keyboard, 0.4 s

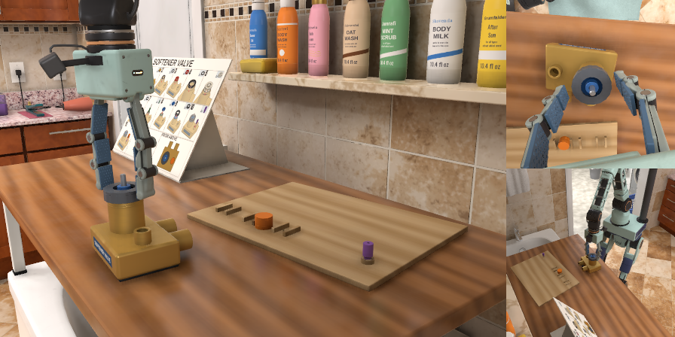R -189 188 677, 0 100 1, -82 0 58, 74. Base. Camera 302, 0 25 97, 100 2 0

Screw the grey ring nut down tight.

> w1 x23
